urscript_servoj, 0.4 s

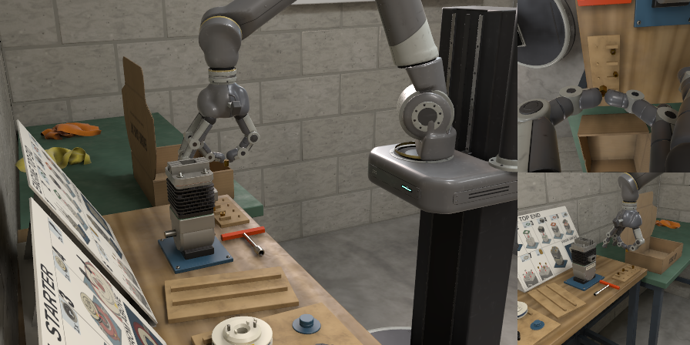R joints 32 13 24 110 -25 68 -19, 524 -91 985, 1 0 -100, 100 -10 1, 3, tips 0 -15 158, 30 103 172, 0 11 160, -30 95 176. Torso joints 680. Base. Camera 898 1036 1364, -35 -88 -33, -92 38 -2
servoj([0.5615, 0.2195, 0.4143, 1.9266, -0.4310, 1.1851, -0.3257])
rq_move(251)
set_thumb([0.000, -0.015, 0.158])
set_index([0.030, 0.103, 0.172])
set_middle([0.000, 0.011, 0.160])
set_ring([-0.030, 0.095, 0.176])
set_torso([0.680])
set_base([0.000, 0.000, 0.0000])

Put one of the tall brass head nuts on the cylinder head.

servoj([0.4493, 0.2634, 0.4498, 1.6949, -0.5360, 1.4338, -0.3291])
rq_move(255)
set_thumb([0.000, -0.010, 0.155])
set_index([0.030, 0.094, 0.176])
set_middle([0.000, 0.005, 0.157])
